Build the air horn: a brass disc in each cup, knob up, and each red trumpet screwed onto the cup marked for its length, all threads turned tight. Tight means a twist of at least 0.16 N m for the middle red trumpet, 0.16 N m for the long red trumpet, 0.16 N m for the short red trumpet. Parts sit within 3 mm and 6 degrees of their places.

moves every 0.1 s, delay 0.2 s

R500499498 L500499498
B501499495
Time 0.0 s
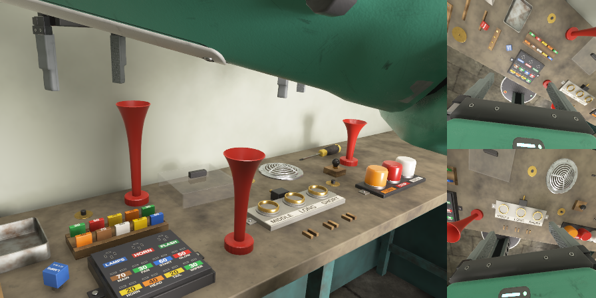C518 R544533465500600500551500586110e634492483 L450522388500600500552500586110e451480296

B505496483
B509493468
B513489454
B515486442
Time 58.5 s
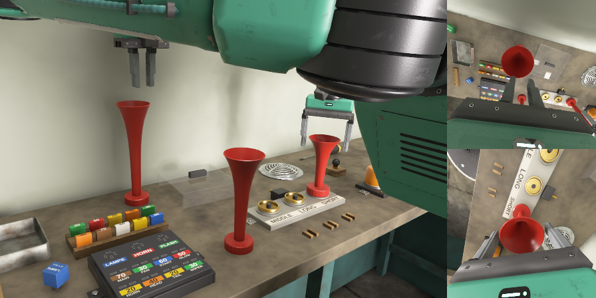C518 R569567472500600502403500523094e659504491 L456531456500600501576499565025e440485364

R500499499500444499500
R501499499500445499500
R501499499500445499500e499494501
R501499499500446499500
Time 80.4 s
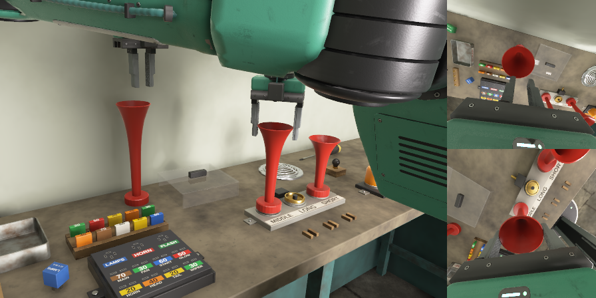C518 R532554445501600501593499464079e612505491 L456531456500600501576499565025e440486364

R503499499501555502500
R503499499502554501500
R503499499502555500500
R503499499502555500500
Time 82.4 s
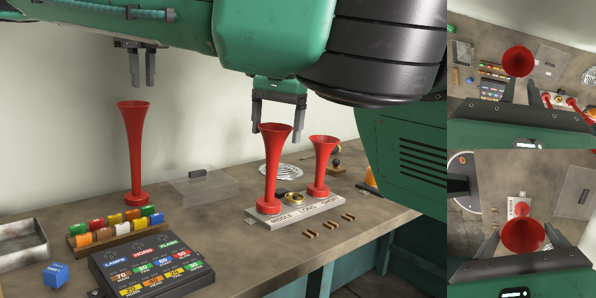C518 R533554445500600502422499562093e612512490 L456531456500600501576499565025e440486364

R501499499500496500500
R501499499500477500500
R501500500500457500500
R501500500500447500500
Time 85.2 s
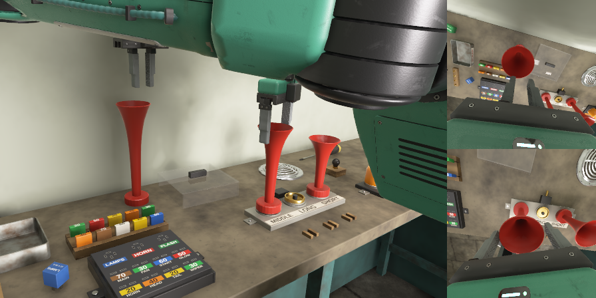C518 R533554445500600502547498588093e612503491 L456531456500600501576499565025e440486364

R501499499500491500500
hold
hold
hold
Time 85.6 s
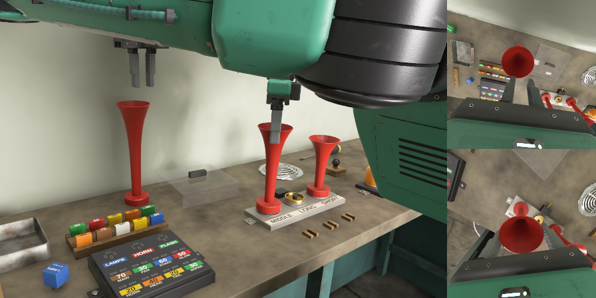C518 R533554445500600501515499599079e612503492 L456531456500600501576499565025e440486364

hold
R501499499500523500500e500499500
R501499499500546500500
R501499499500555501500
R501499499501555501500
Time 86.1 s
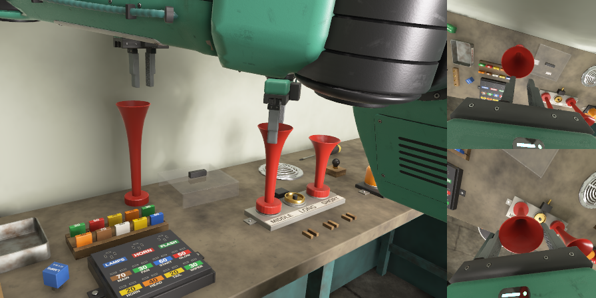C518 R533554445500600501537499593079e612503492 L456531456500600501576499565025e440486364

R501499499500554500500
R501499499500556501500e500501500
R501499499500556501500
R501499500500555501500
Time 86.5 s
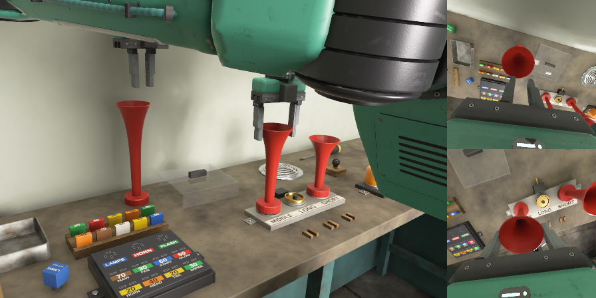C518 R533554445501600501593499536079e612504491 L456531456500600501576499565025e440486364

R502499500500555501500
R502499500501555501500
R502499500501555501500
R502499500501555501500
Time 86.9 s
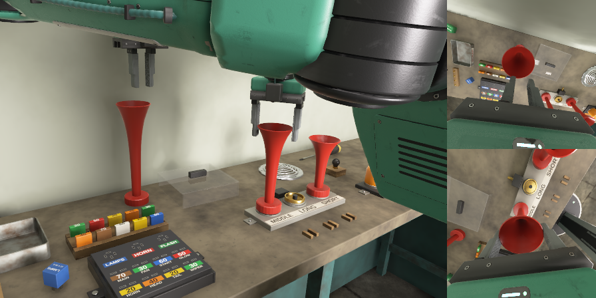C518 R532554445501600501589500455079e612505491 L456531456500600501576499565025e440486364

R503499499501555501500
R503499499502555501500e500500500
R503499499502554501500
R503499499502556500500
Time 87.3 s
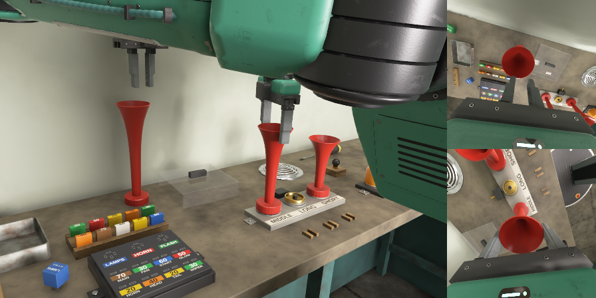C518 R532554445501600500527500404079e612507491 L456532456500600501576499565025e440486364

R503499499501556500500
R503499498501555500500
R503499498501555500500
R503499498501555500500
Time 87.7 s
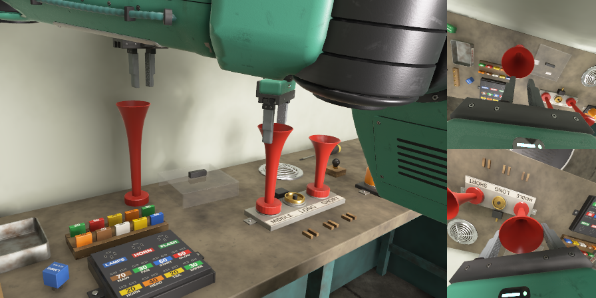C518 R532555446500600501447500415079e612508491 L456531456500600501576499565025e440486364

R503499498501555500500
R503499497500554500500e498501499
R503499497500555500500
R502499497500553500500
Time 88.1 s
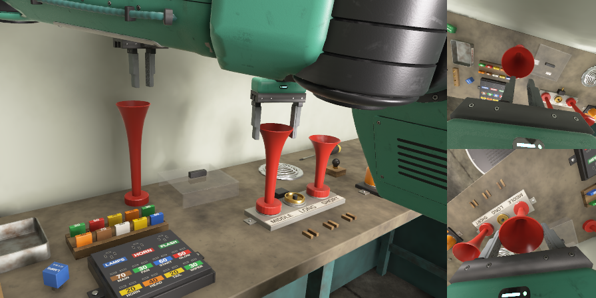C518 R532555446500600502402500483079e612510491 L456531456500600501576499565025e440486364

R502499497500544500500
R502499497500534500515
R502499497500520500500
R501499498500509500500
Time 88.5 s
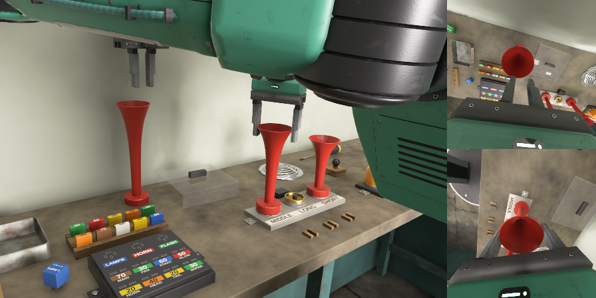C518 R533555446500600502414499551079e612511491 L456532456500600501576499565025e440486364

hold
R501500500
hold
hold
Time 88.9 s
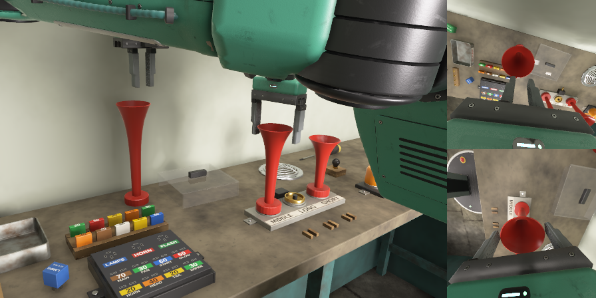C518 R533554445501600501422500562094e612512490 L456531456500600501576499565025e440486364

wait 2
R501499499500477500500
R501499500500454500500
R501499500500445500500
R501499499500445500500
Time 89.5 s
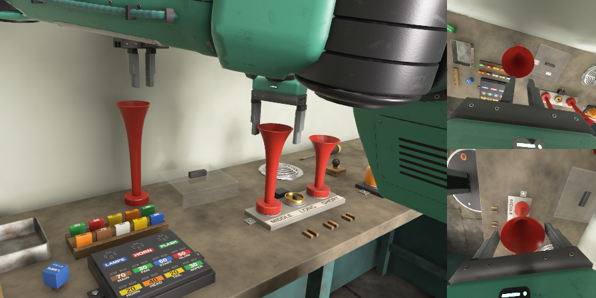C518 R533555445501600501414500552094e612512491 L456531456500600501576499565025e440486364

R501499499500445500500
R501499499500445499500
R501499499500445499500
R500499499499445500500
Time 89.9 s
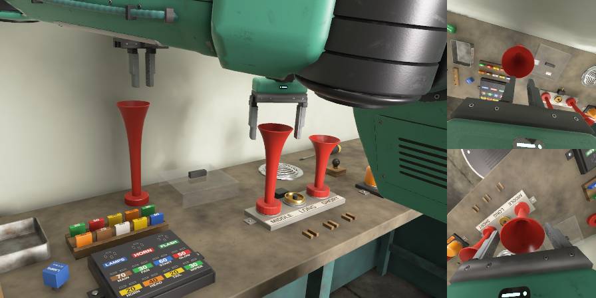C518 R533555445500600502404500472094e612510491 L456531456500600501576499565025e440486364

R501499499499445500500
R501499499500445500500
R501499499500445500500
R501499499500445499500
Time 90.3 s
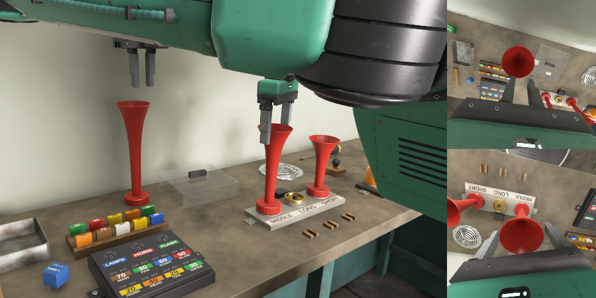C518 R533555445500600501456501410094e612508491 L456531456500600501576499565025e440486364

R501500500500445499500
R501500500500445500500
R501499500500445500500
R501498499500445500500
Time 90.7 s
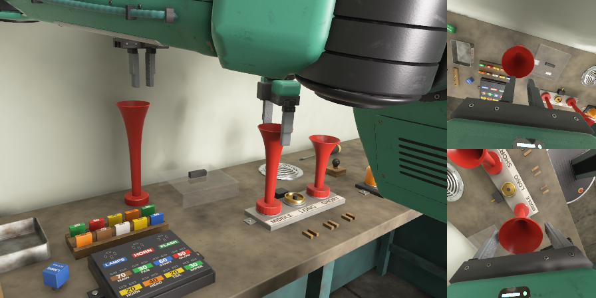C518 R533555445501600502537501407094e612507491 L456531456500600501576499565025e440486364

R501499499499445499500e501494501
R501499499499445499500
R501499499500445500500
R501500499500445500500
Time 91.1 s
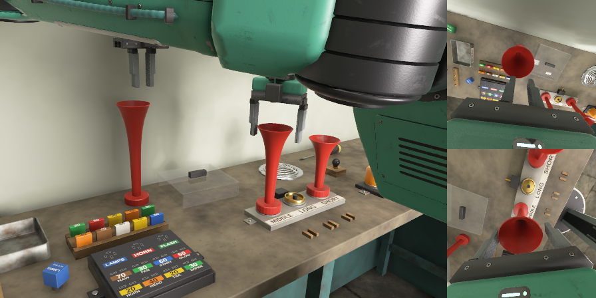C518 R533555445500600501594500465094e612505491 L456531456500600501576499565025e440486364

R501499500500445499500
R501499500500445499500
R501499499500445500500
R501499499500447500500
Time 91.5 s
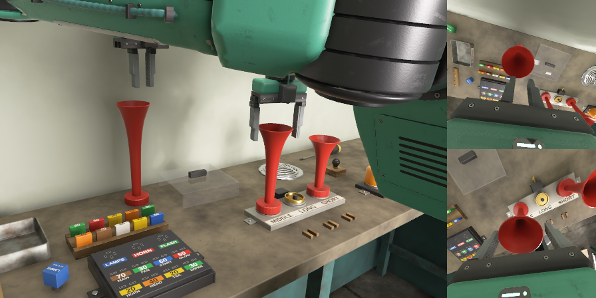C518 R533555445500600502589499545094e612503491 L456531456500600501576499565025e440486364

R501499499500455500500
R501499499500467499478
R501499499500480499500
R500500499500491500500
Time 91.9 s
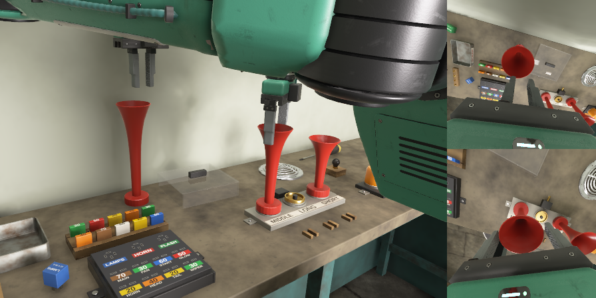C518 R533554445500600502533498594094e612503492 L456531456500600501576499565025e440486364

hold
hold
hold
R500500499500522500500
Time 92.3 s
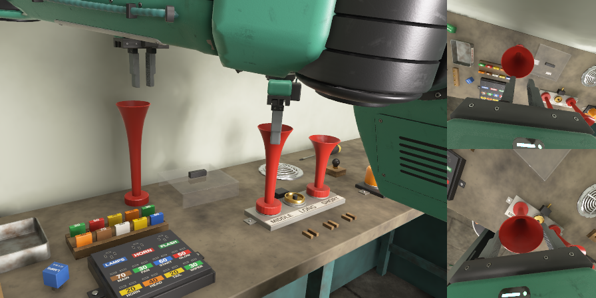C518 R533554445500600502514498599078e612502492 L456531456500600501576499565025e440486364

R500500499500544501500
R500500499500553501500
R500500499500553501500e500502500
R501500499500554501500
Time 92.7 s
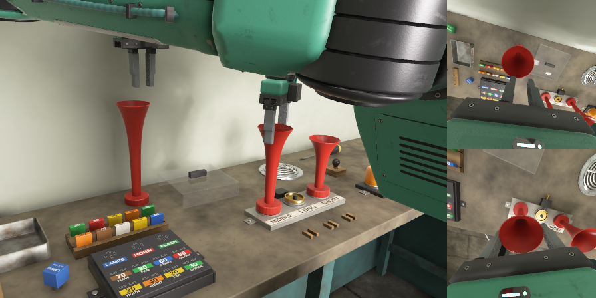C518 R533554445500600502553498585078e612503491 L456531456500600501576499565025e440486364

R501500500500553501500
R501500500500552501500
R501500500500553502500
R501500500501553502500
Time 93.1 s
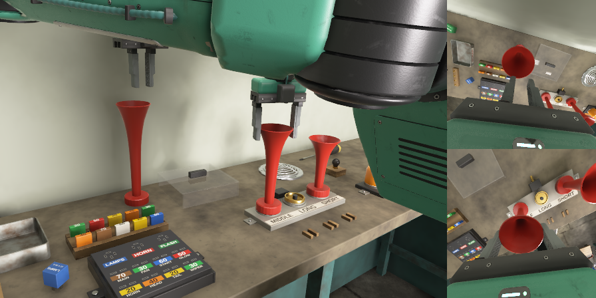C518 R533555445501600502598499521078e612504491 L456531456500600501576499565025e440486364

R502500500501553501500
R502500500501552501500e503501501
R502500500501552502500
R503500500501553501500
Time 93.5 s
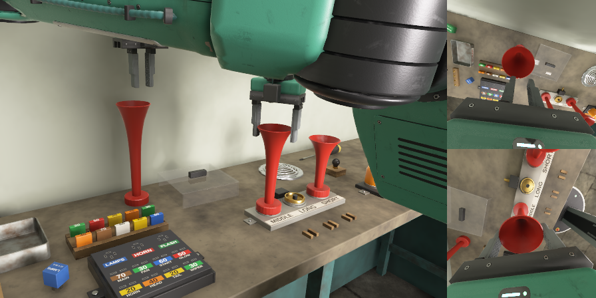C518 R532555445501600501583499444078e611506491 L456531456500600501576499565025e440486364

R503499499501553501500
R503499499501552501500
R503499499501552501500
R503499499501553500500
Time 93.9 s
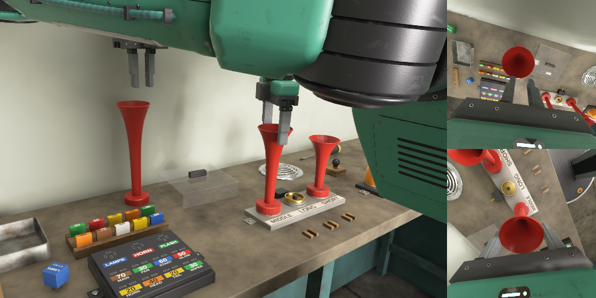C518 R532555445500600501519501402078e612507491 L456532456500600501576499565025e440486364

R504499498501550500500
R503499498501542500500
R503499498500533500500e500500500
R503499498500529500500
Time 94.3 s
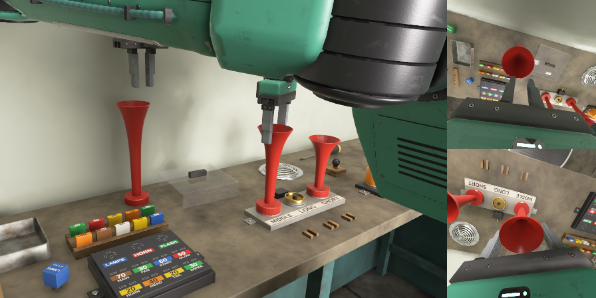C518 R532555446500600501446501416078e612509491 L456532456500600501576499565025e440486364

R503499498500528500500
R503499497500528500500
R503499497500527500500
R503499497500527500500
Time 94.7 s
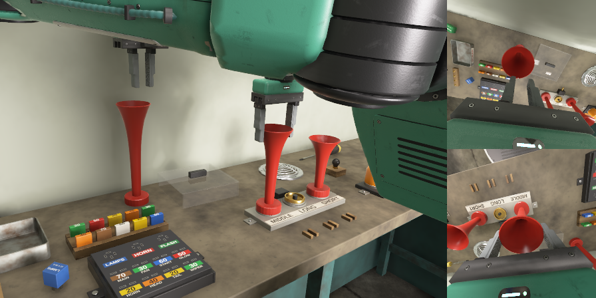C518 R532555446500600501415501448078e612509491 L456531456500600501576499565025e440486364

R503499497500526500500
R502499497500520500500
R501499499500499500500
hold
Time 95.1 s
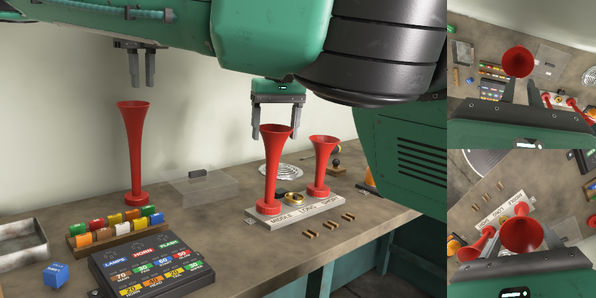C518 R532555446500600501401500484078e612510491 L456532456500600501576499565025e440486364

hold
hold
hold
R502499499500499500516
hold
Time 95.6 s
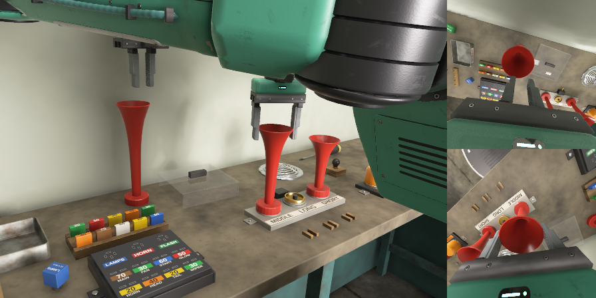C518 R532555446500600501402501481078e612510491 L456531456500600501576499565025e440486364

hold
hold
L501499499500500500540
R500494501 L500499500500500500540
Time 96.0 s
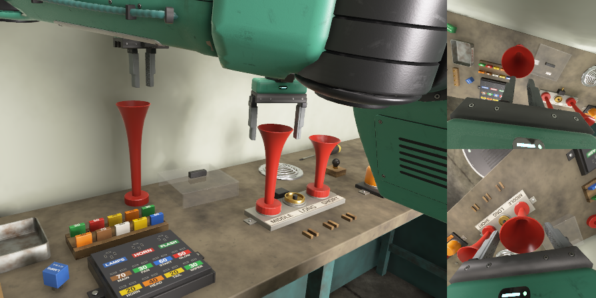C518 R533555446500600501402501480094e612510491 L456531456500600501576499565025e440486364

R500486504 L498498501500500500540
R501482508500497500500 L497498501500500500540
R503482513500493500500 L497498501500500500538
R507483521500488500500 L497499501
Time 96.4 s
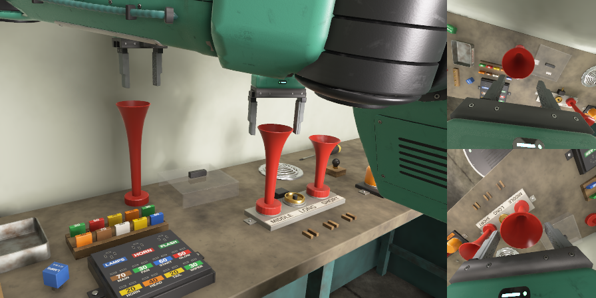C518 R532551447500600501402501479094e612509491 L455531456500600501576499565075e440486364

R511485529500483500500 L498499501
R518489537500478500500 L498499501
R524494540500472500500
R529499542500468500500 L499499500500501501500
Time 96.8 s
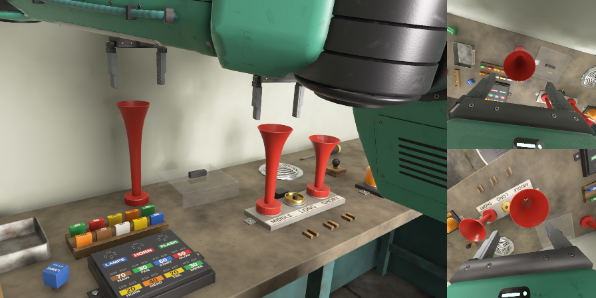C518 R535545458500600501409501459094e618504492 L453531457501600501576499565104e440486365

R530502540500467500500 L499499500
R530505540500466500500 L498500501
R529507539500465500500 L496501501
R530509539500465500500 L495502501
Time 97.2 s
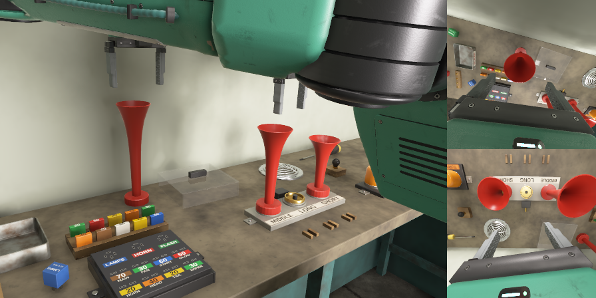C518 R546545476500600501437501422094e634504494 L453531457500600501576500564104e440486365

R531511539500465500500 L496502501
R530511537501468500500 L498503501501501500500
R528511535501471500500 L498504500
R525510531500476500500 L499504499
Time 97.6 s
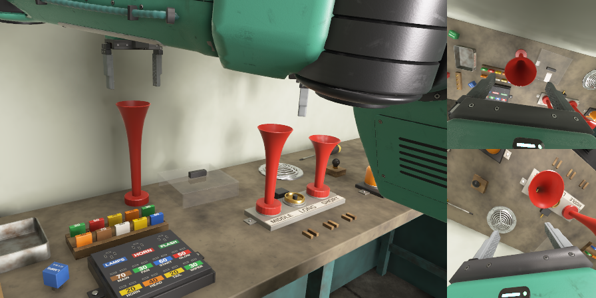C518 R559549494500600500484500401094e649505493 L451533458500600501577500564104e441486365

R522509527500481500500 L499503499
R519507523501487500500 L499503499
R515505519501493500500 L500502499
R511504513 L500502499
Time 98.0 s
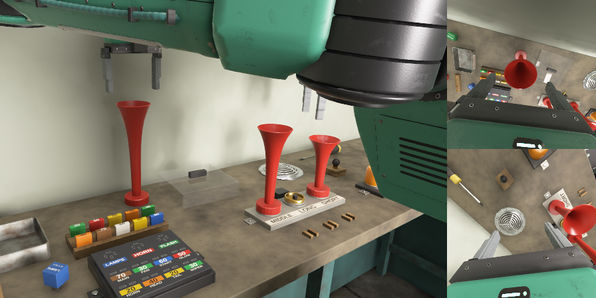C518 R568554508499600500517501401094e659506490 L450534459500600501577499564104e440487365

R508502509 L500502499
R504500504 L500501498
Re498497501
R500499499
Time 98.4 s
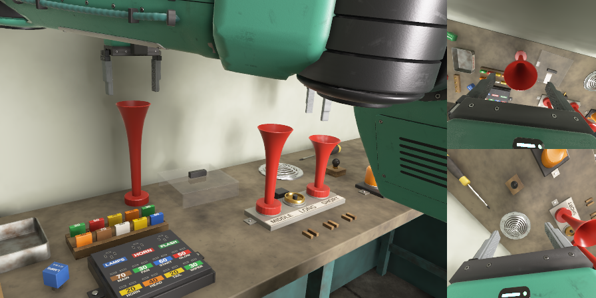C518 R573555514499600501521501402094e663507489 L450536459500600501577499564104e440488365

hold
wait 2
R500499498
R499499498
R499499498
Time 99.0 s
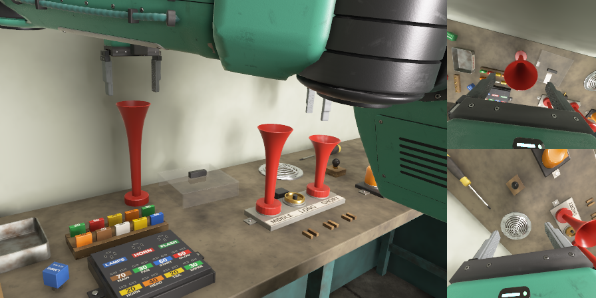C518 R573556514499600501521501402094e663506489 L450536459500600501577499564104e440488365

hold
hold
L500506499
L500513499
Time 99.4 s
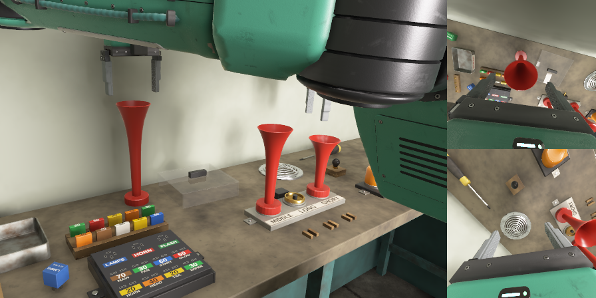C518 R572556514499600501521501402094e663506489 L450536458500600501577499564104e440488365

L500516498499501500500
L500516498
L500516498500500499500
L500515498
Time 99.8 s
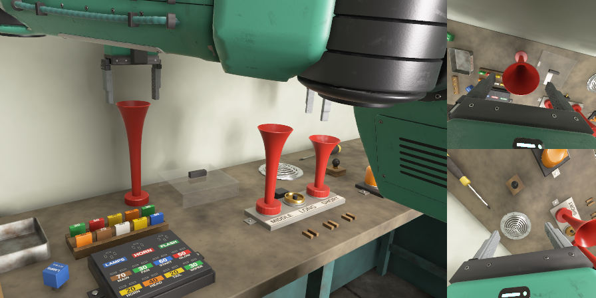C518 R572556514499600501521501402094e663506489 L450541458500600500577500563104e440490365

L500511498
L501508499
hold
R500499499
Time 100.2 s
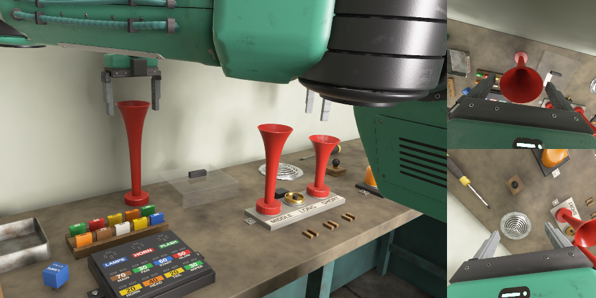C518 R572556514499600501521501402094e663506489 L450547458501600501577499563104e440494365

L500499498500500500468
hold
hold
hold
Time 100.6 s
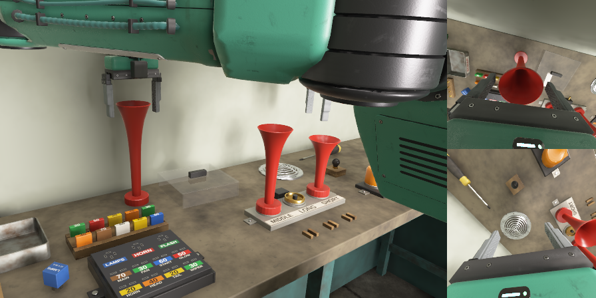C518 R572556514499600501521501402094e663506489 L450548458501600500577499563094e440494365

hold
hold
L501491499
L503483498500499500500
L507473495500495500500
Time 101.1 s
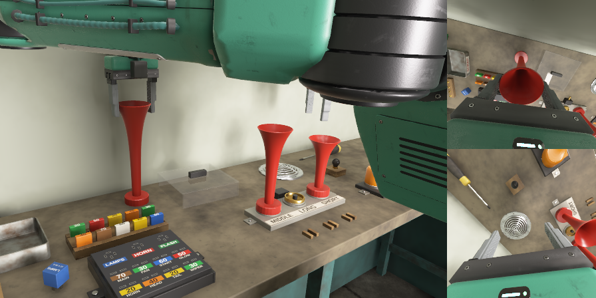C518 R572556514499600501521501402094e663506489 L450548458501600500577499563079e440494365

L512466493500489500500
L521461492500479501500
L529462492500471500500
L536469495500467500500e506482506
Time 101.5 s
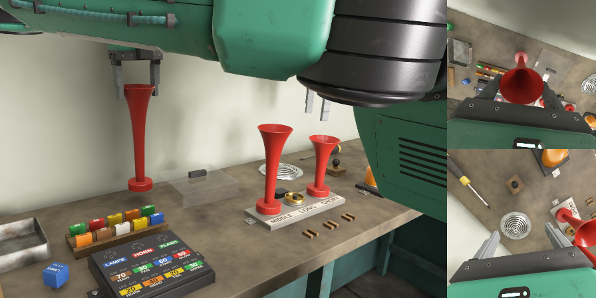C518 R572556514499600501521501402094e663506489 L454536457501600500569499573079e440489365

L540478498500465500500
L542487500500465500500
L542493502500465499500
L541497503500464500500
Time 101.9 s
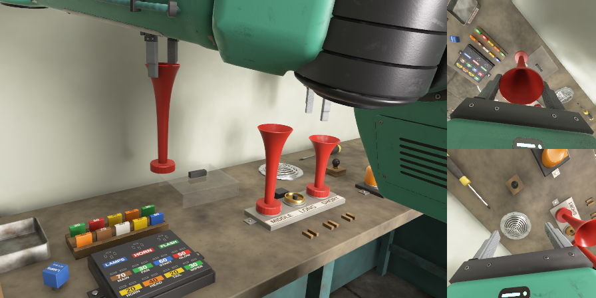C518 R572556514499600501521501402094e663506489 L470524456500600500525500597079e442482367

L540499504500464500500
L539500504501464500500
L538500505501464500500
L538500505501465499500e517492520
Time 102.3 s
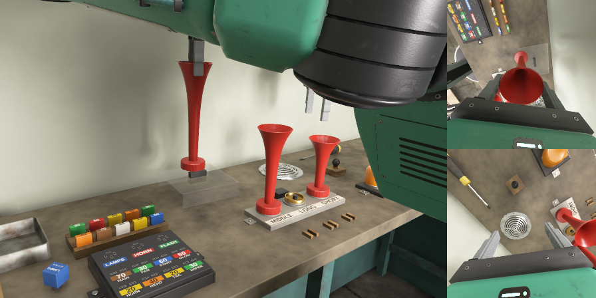C518 R572556514499600501521501402094e663506489 L488523459500600500472500596079e447479375

L538499505500465499500
L539498505500464500500
L538498505501464500500
L540498505501464500500
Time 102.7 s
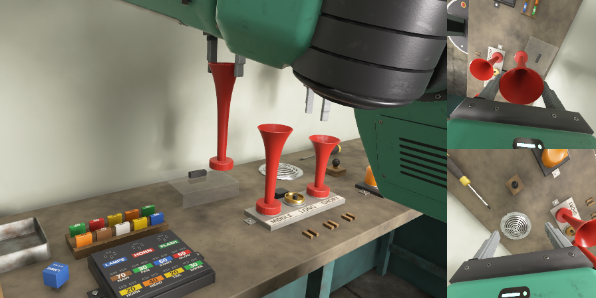C518 R572556514499600501521501402094e663506489 L504523463500600500427500568079e453475383

L540498504500465500500
L542499502500465500500
L544502499501464500500
L544506493501465500500
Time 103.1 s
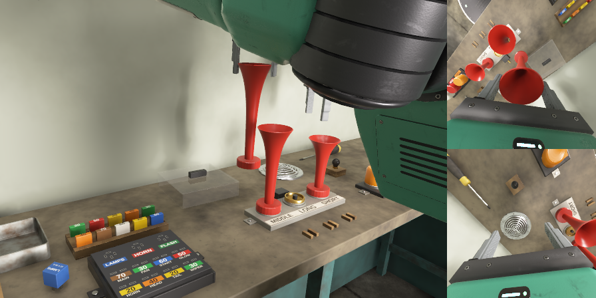C518 R572556514499600501521501402094e663506489 L522523466500600500402500521079e463472392

L542510488501467499500
L535514485500473499500
L528517484500479499500
L520517486500488500500
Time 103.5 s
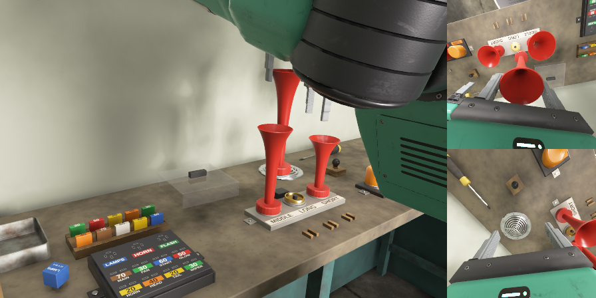C518 R573556514499600501521501402094e662506489 L541527464500600501404500472079e472469399

L513516488500495500500
L507513492
L503510495
L501505497
